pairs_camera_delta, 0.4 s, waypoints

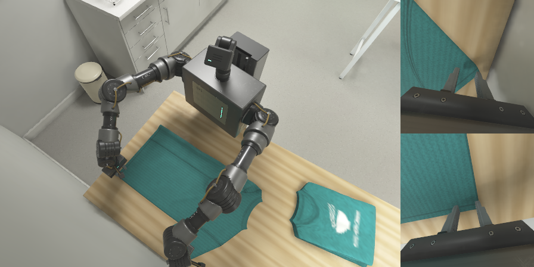R -412 197 1164, 1 46 89, -58 73 -37, 37. L -72 540 982, 1 46 89, -57 73 -37, 36. Base. Camera 1937, -1 -46 -89

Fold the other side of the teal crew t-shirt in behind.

R: position x=-2 y=+10 z=+18 rotation rx=-0.1 ry=+0.0 rz=+0.0 | L: position x=-2 y=+9 z=+19 rotation rx=+0.0 ry=+0.0 rz=+0.0
